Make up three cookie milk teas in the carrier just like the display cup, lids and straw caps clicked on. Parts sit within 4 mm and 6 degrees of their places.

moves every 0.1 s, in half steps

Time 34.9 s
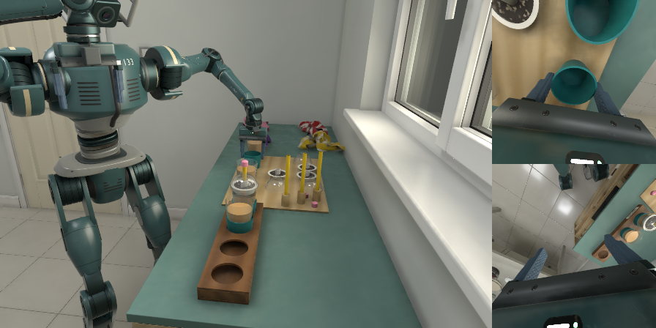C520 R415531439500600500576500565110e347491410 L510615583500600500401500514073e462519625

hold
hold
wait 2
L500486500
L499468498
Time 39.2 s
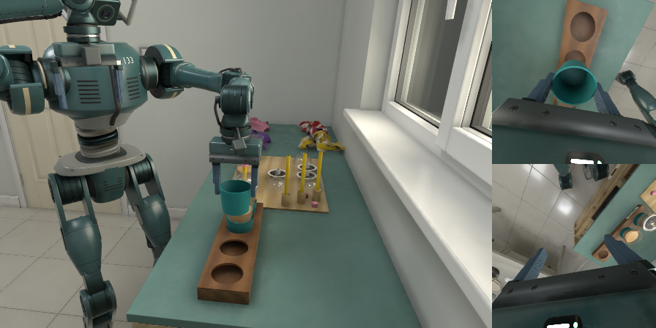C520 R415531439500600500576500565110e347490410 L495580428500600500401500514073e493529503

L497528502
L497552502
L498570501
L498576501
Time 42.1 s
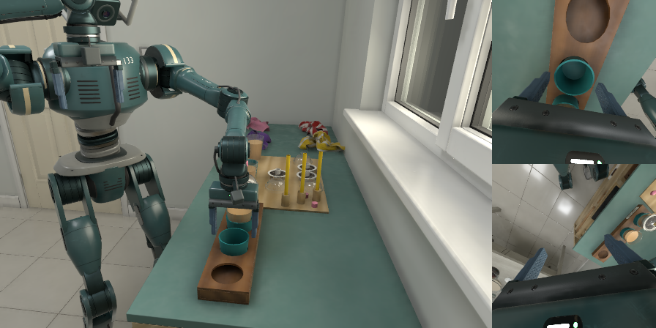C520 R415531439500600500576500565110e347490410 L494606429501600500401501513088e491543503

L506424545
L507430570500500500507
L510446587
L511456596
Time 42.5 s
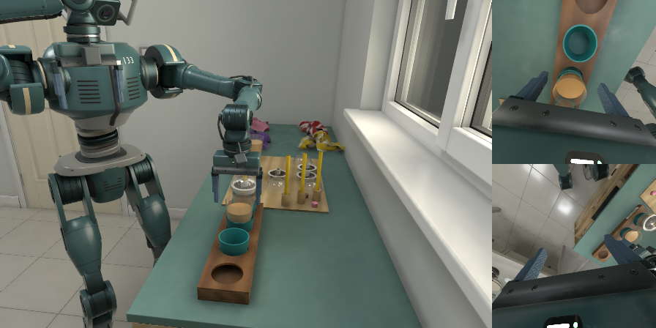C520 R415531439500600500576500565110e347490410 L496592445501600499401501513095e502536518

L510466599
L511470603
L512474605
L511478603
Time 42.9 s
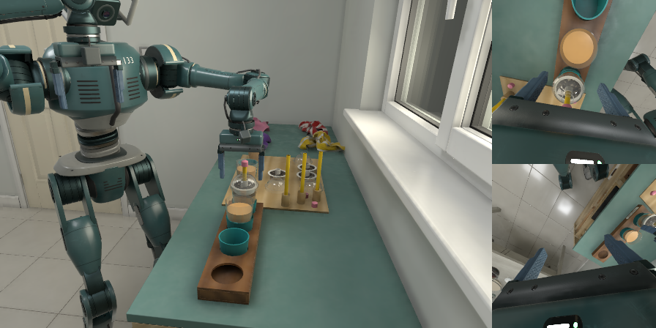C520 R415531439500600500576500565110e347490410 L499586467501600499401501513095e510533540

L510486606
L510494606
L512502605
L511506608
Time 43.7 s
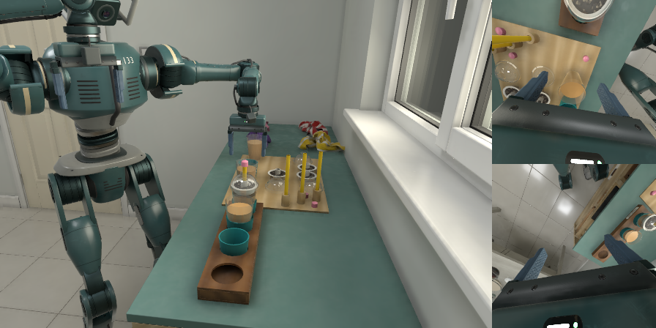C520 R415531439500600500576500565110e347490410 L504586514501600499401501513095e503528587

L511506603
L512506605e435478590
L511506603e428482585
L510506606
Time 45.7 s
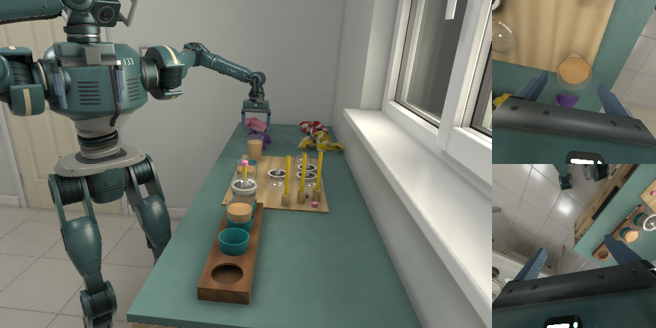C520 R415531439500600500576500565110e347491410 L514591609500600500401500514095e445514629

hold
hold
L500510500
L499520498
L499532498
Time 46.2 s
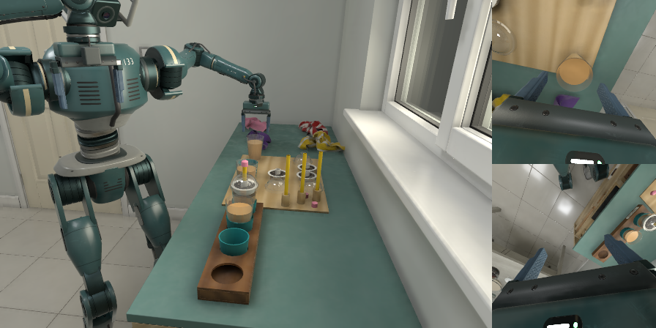C520 R415531439500600500576500565110e347491410 L514594608500600500401500514095e445514629

L500540500e512516500
L500540500e512516500
L500532500e507512500
L499522498
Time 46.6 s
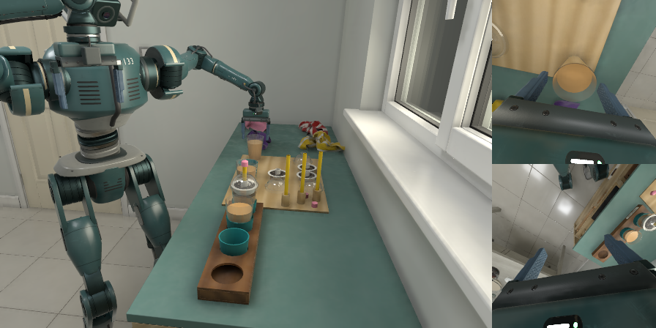C520 R415531439500600500576500565110e347491410 L514602608500600500401500514095e448517629

L500514500
L500508500
hold
hold
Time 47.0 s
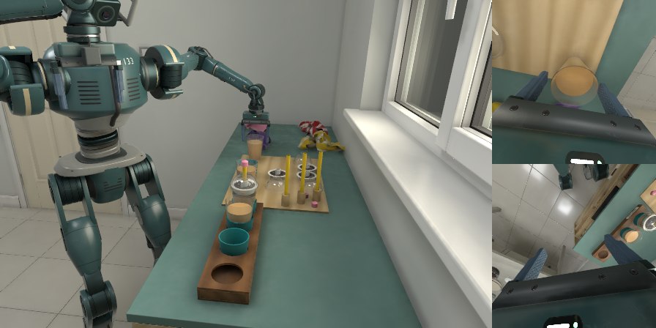C520 R415531439500600500576500565110e347491410 L514604608500600500401500514095e448518629

L500500500500500500468
hold
hold
hold
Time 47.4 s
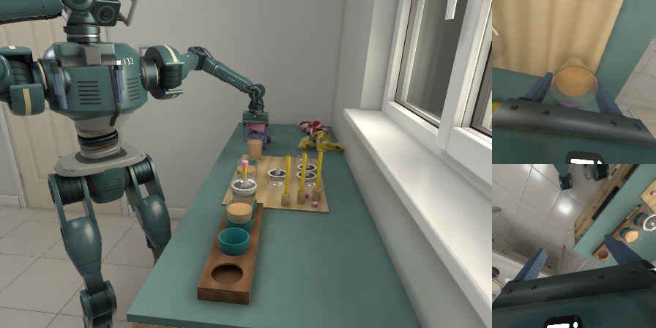C520 R415531439500600500576500565110e347491410 L514604608500600500401500514078e448518629

hold
hold
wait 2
L500486500
L499470494
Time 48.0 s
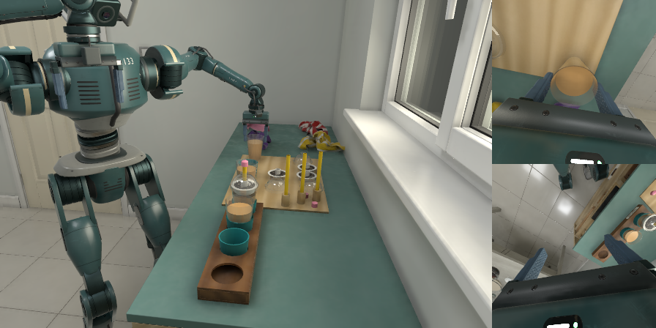C520 R415531439500600500576500565110e347491410 L514603608500600500401500514077e448517629

L496454474
L494442452
L493444427e503490498
L490454410e519498496
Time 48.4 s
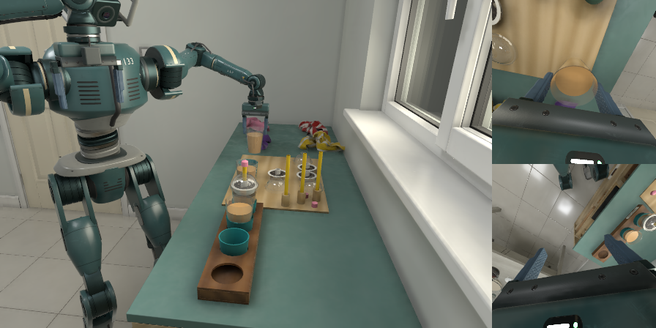C520 R415531439500600500576500564110e347491410 L513592598500600500401500514077e448514628

L491458403e531498493
L490458401e539498491
L488460402e545506489
L491460403
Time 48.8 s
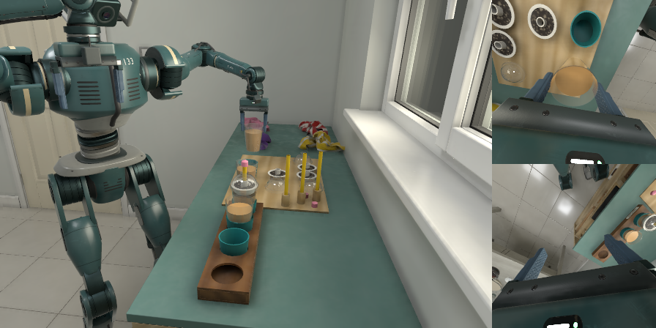C520 R415531439500600500576500565110e347490410 L510583576500600500401500514077e456514627

L491460403
L490460401
L490460401
L490460398
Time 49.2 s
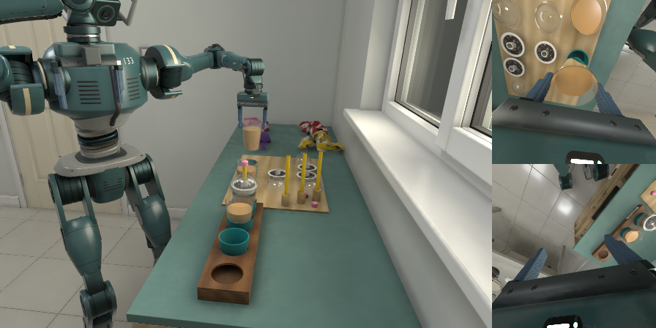C520 R415531439500600500576500565110e347490410 L508574555500600500401500514077e471516620

L490462398
L490464401
L490464401
L491464400
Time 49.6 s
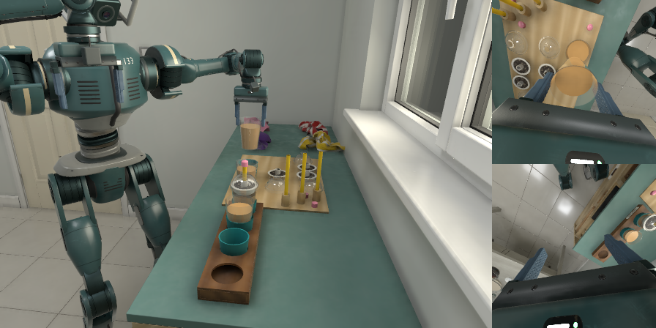C520 R415531439500600500576500565110e347490410 L506566532500600500401500514077e491522605

L491464400500500500500
L490464398
L490464401
L489464400e545498389
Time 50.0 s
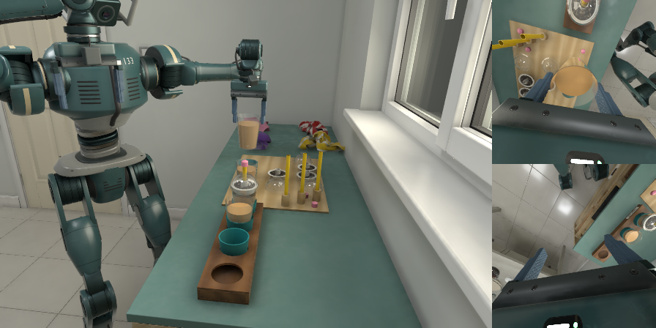C520 R415531439500600500576500565110e347490410 L504558510500600500401500513077e506527581

L490466398e534480393
Re500498500 L490468398e521464399
L488480395e511456402
L487490393e503458405
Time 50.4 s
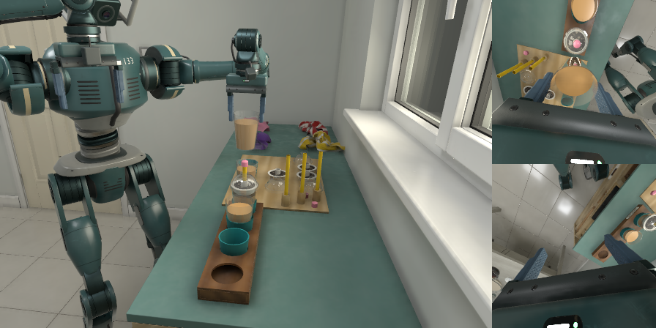C520 R415531439500600500576500565110e347490410 L501552490500600500401500513077e511520558

L489496392e496466404
L490500394e490478406
L489510397e483488403
L489522397
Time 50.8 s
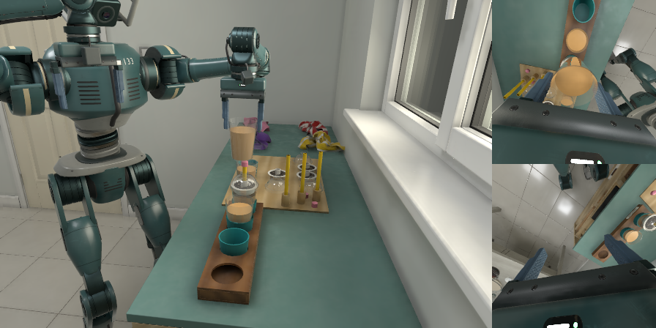C520 R415531439500600500576500565110e347491410 L498552464500600500401500513077e509515536

L491534400
L492544405
L491548407
L491546415
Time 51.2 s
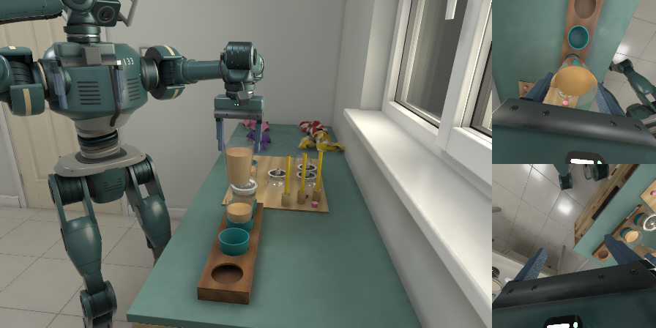C520 R415531439500600500576500565110e347491410 L496561442500600500401500513077e502517516

L493538430
L497530444
L498520462
L499514475
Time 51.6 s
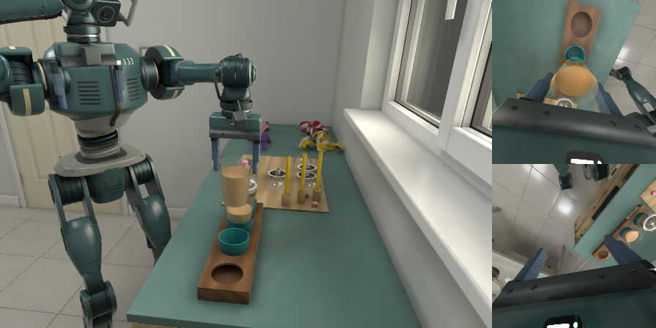C520 R415531439500600500576500565110e347491410 L495567429500600500401500514077e494520504

hold
L501502497500498500500
hold
hold
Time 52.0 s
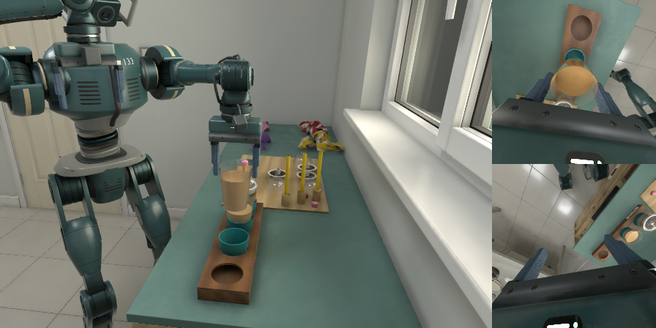C520 R415531439500600500576500565110e347491410 L495568428500600500401500513077e493520503

L498512501
L498528501
L498550501
L497568502
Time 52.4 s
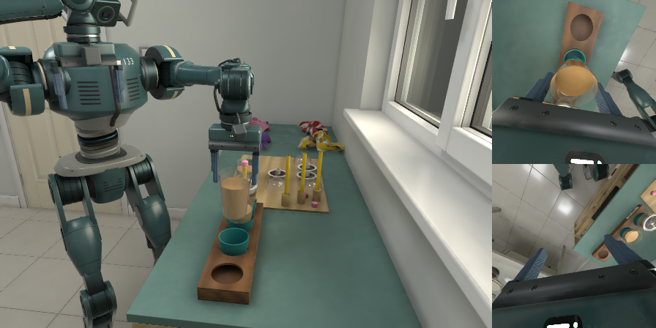C520 R415531439500600500576500565110e347491410 L494575428500600500401500513077e494524503

L498576501
L498574501
L498566501
L500558500
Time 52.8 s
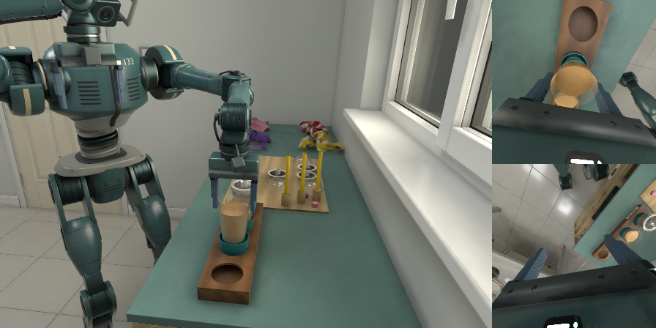C520 R415531439500600500576500565110e347491410 L494591428500600500401500513077e493532503

L500544500
L500534500
L500524500
L500514500
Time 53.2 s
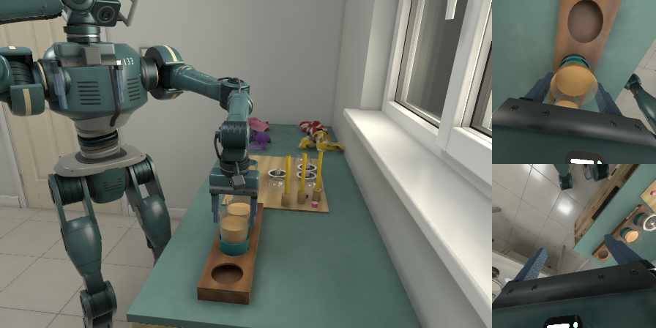C520 R415531439500600500576500565110e347491410 L494599428500600500401500513077e492536503

hold
L498500501
hold
hold
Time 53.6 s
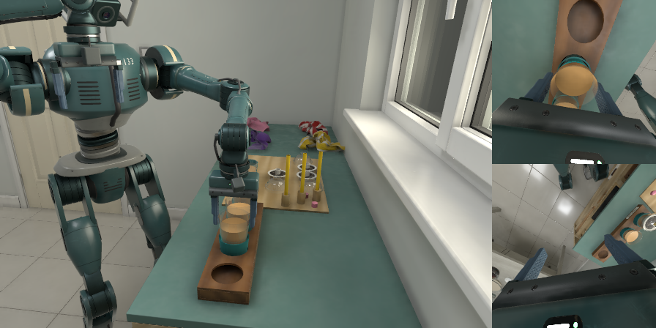C520 R415531439500600500576500565110e347491410 L494601428500600500401500513077e492536503

L502504499
L502510499
L499510498
L499508498500500500514
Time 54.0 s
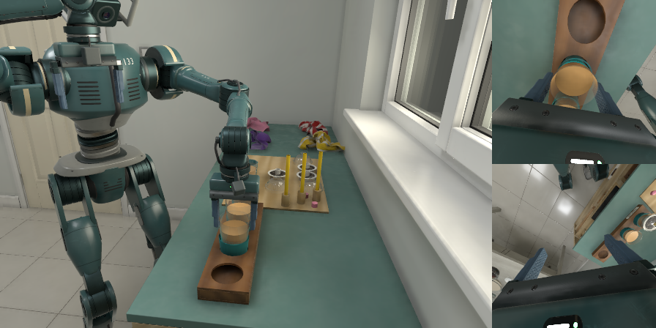C520 R415531439500600500576500565110e347491410 L494603428500600500401500513077e492537503

hold
hold
hold
hold
hold
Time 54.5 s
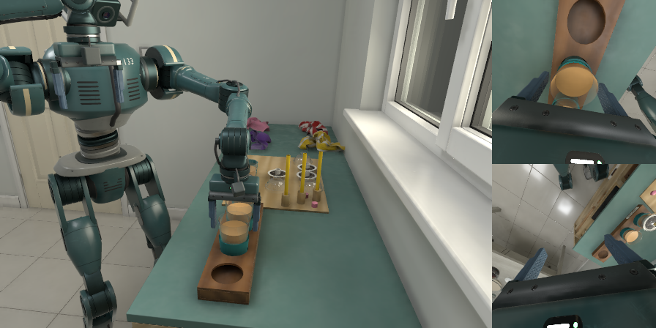C520 R415531439500600500576500565110e347491410 L494603428500600500401500513091e492538502

L500486500
L501468502
L506446513
L514430527
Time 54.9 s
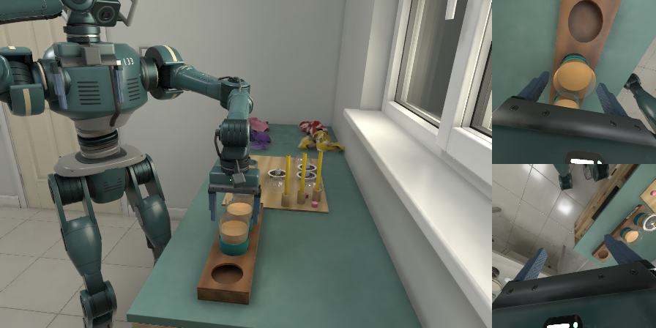C520 R415531439500600500576500565110e347491410 L495596429500600500401500513091e494534504

L528432553
L539446577500500500460
L544456588500502500460
L546458592501500502460
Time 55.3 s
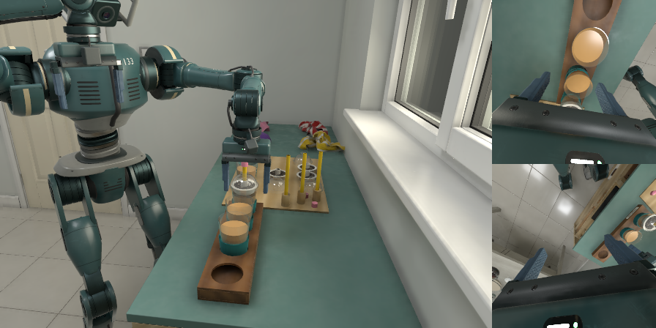C520 R415531439500600500576500565110e347491410 L502583444501600499401501513082e504528520

L546458592501500502460
L546458592501500502466
L547466593
L548474595
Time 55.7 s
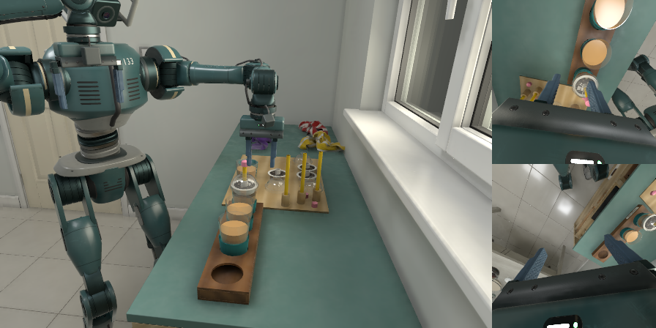C520 R415531439500600500576500565110e347491410 L513575464500600499401500513046e510525540

L549488597
L550498598
L550506598
L550510598e491500585
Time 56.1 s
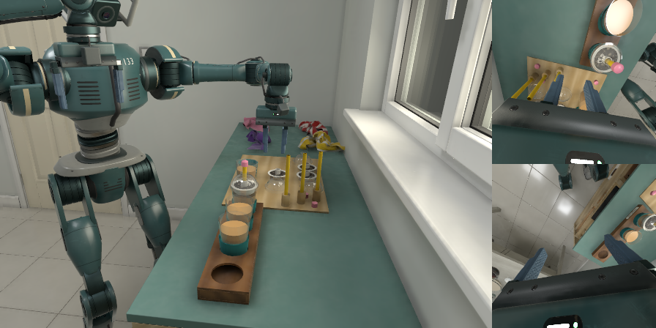C520 R415531439500600500576500565110e347491410 L524573486500600499401500513039e511525560

L549510597e485498579
L549512597e484502578
L549516597e481504572
L548524595e477502567
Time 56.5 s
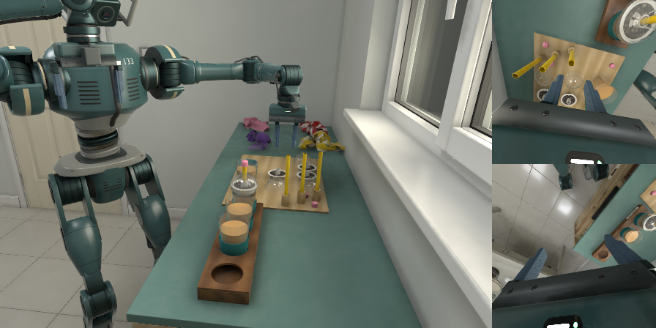C520 R415531439500600500576500565110e347491410 L535576507500600499401500513039e507525578

L546532592
L546540592
L545544590
L545544590
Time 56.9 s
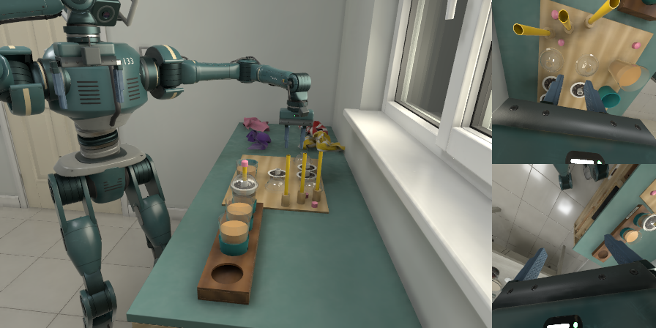C520 R415531439500600500576500565110e347490410 L545585528500600500401500513039e502526590

L545542590
L545542587
L545542587
L545544590
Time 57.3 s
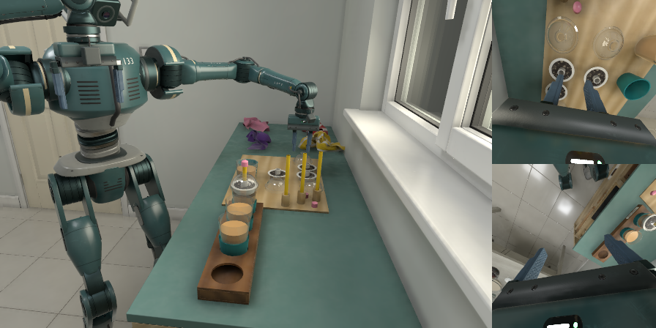C520 R415531439500600500576500565110e347490410 L555594548499600500401499513039e499526596

L544542588
L542538582
L536532567
L526526552
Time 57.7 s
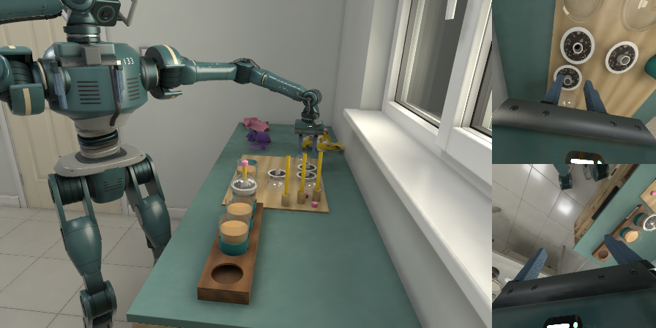C520 R415531439500600500576500565110e347490410 L564603565499600500401499513039e498527596

L518518538
L512512523
L506506510
hold
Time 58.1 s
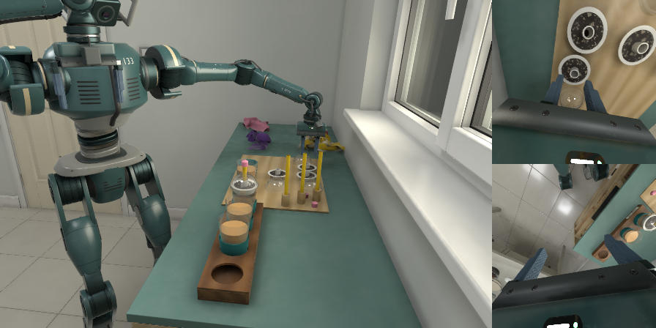C520 R415531439500600500576500565110e347490410 L567606571500600500401500513039e499528595

hold
L498508501
L498520501
L497532499
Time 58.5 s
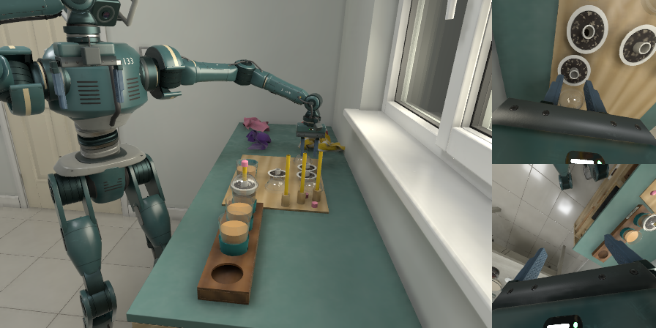C520 R415531439500600500576500565110e347490410 L567607571500600500401500513039e499529594

L499540498
L500538500
L500532500
L500522500
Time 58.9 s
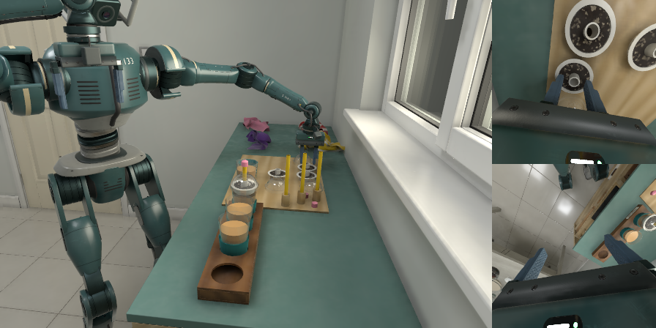C520 R415531439500600500576500565110e347490410 L566616571500600500401500513039e501531592

L500514500
L500506500
hold
hold
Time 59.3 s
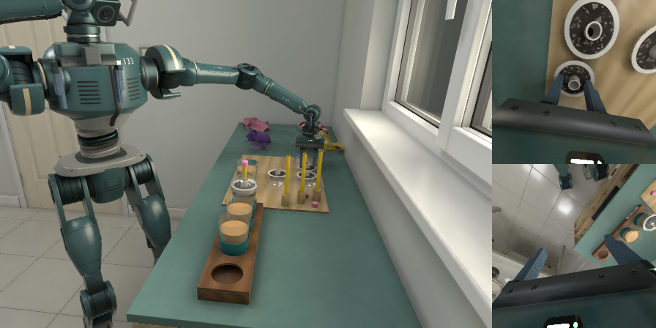C520 R415531439500600500576500565110e347490410 L566618571500600500401500513039e501532591

L500500500500500500460
hold
hold
hold
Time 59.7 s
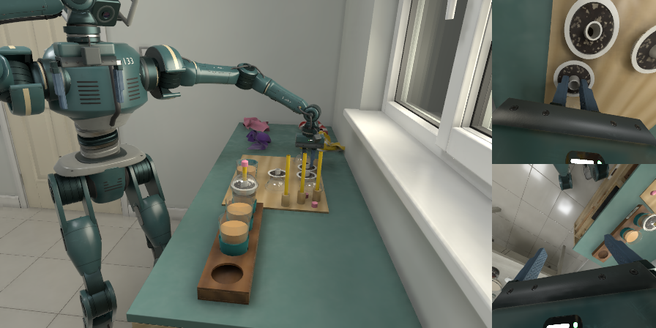C520 R415531439500600500576500565110e347490410 L566618571500600500401500513021e501532591

hold
hold
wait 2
L500488500
L499470498
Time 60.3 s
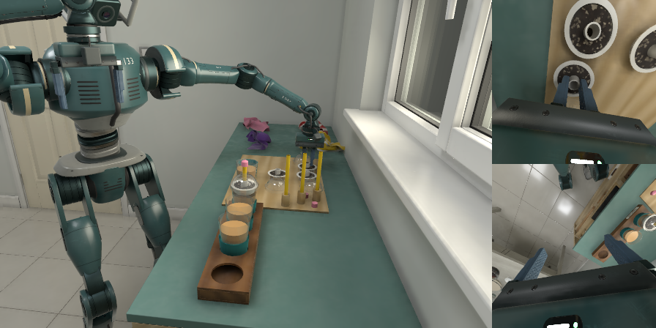C520 R415531439500600500576500565110e347490410 L566617571500600500401500513020e501531592

L493448488
L485434474
L469434453
L458442434
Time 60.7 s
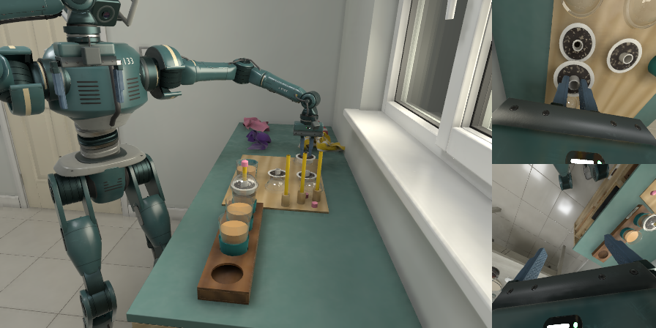C520 R415531439500600500576500565110e347490410 L561603563500600500401500513020e498527597

L454448423
L452452419
L451454422
L450452420
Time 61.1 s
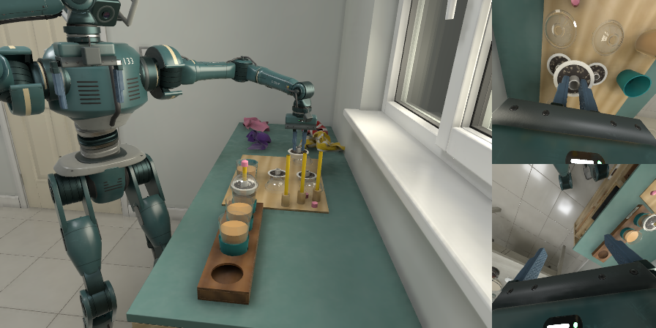C520 R415531439500600500576500565110e347490410 L551592546500600500401500513020e497526598

L453452421
L453452421
L450452420500502500500
Re500502500 L450452420e522494466
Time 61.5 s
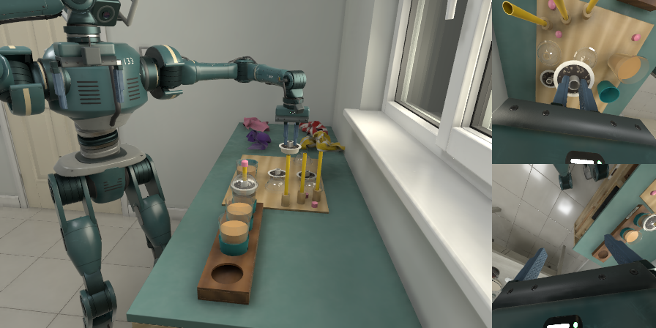C520 R415531439500600500576500565110e347490410 L540581528501600500401501514020e500526594

L452452419
L452452419
L449458419
L451464418
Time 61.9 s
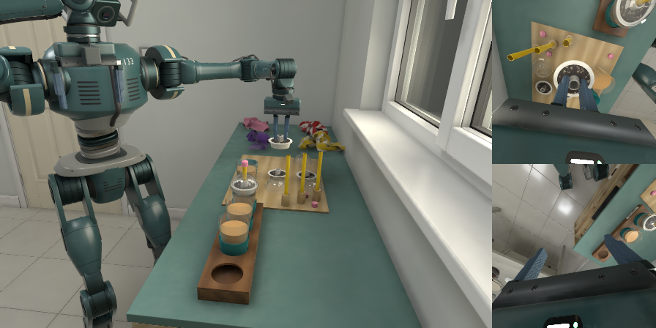C520 R415531439500600500576500565110e347491410 L529571510500600500401500513020e505525584

L448474414
L446482411
L445486412e517486424
L445490412
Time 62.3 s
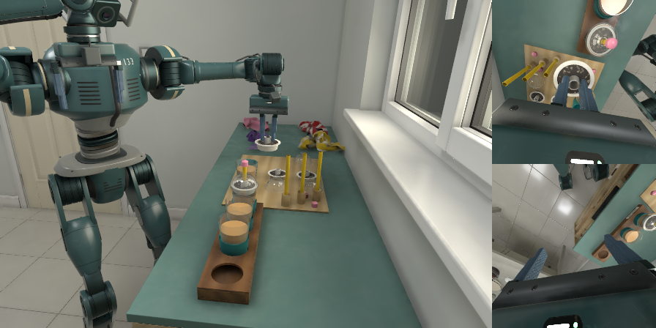C520 R415531439500600500576500565110e347491410 L517567491500600500401500514020e510523568

L446492411
L446496411
L448498414
L450500420
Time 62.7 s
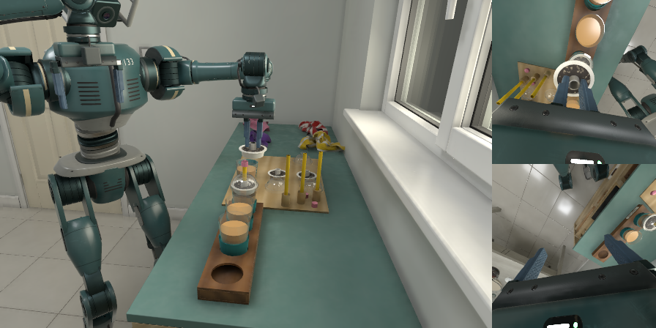C520 R415531439500600500576500565110e347491410 L505566472500600500401500513020e511522548

L458504434
L468508447
L478508464
L488506479
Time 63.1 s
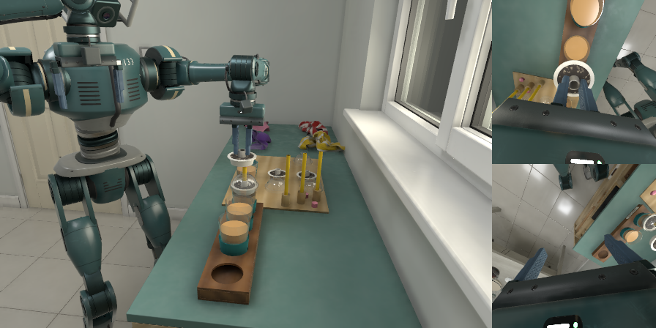C520 R415531439500600500576500565110e347491410 L498567461500600500401500514020e510522536

L495502491
hold
hold
L500510493
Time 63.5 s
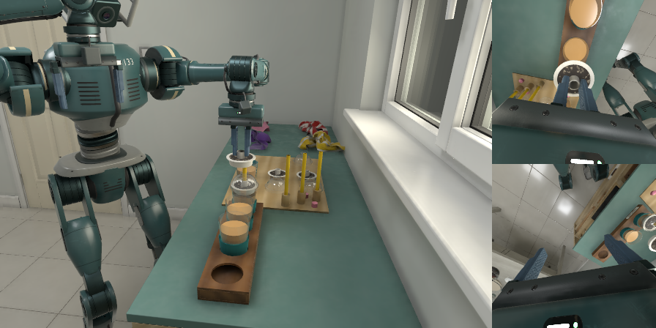C520 R415531439500600500576500565110e347491410 L498568460500600500401500514020e509522535

L499524487
L497542476
L499556468
L499562468
